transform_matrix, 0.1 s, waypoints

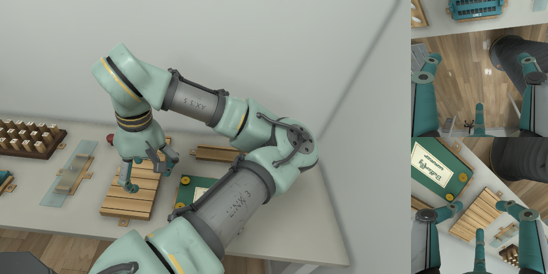R 333 -312 173, 0 0 -100, 25 97 0, 69, tips 0 -43 146, 37 21 147, -36 22 147. L 400 270 329, 0 0 -100, 0 -100 0, 142, tips 0 82 147, 71 -41 147, -71 -41 147. Base. Camera 13 -316 595, 65 -26 -71, -32 -94 5
right matrix: -0.967 0.253 -0.001 0.333 0.253 0.967 0.002 -0.312 0.001 0.001 -1.000 0.173; gripper: 0.069; thumb: 0.000 -0.043 0.146; index: 0.037 0.021 0.147; middle: -0.036 0.022 0.147
left matrix: 1.000 0.001 -0.002 0.400 0.001 -1.000 0.002 0.270 -0.002 -0.002 -1.000 0.329; gripper: 0.142; thumb: 0.000 0.082 0.147; index: 0.071 -0.041 0.147; middle: -0.071 -0.041 0.147
base: 0.000 0.000 0.000

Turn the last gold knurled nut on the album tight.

right matrix: -0.992 0.125 -0.002 0.352 0.125 0.992 0.001 -0.284 0.003 0.001 -1.000 0.194; thumb: 0.000 -0.042 0.147; index: 0.037 0.020 0.146; middle: -0.037 0.021 0.147
left matrix: 1.000 0.001 -0.001 0.399 0.001 -1.000 0.000 0.270 -0.001 0.000 -1.000 0.330
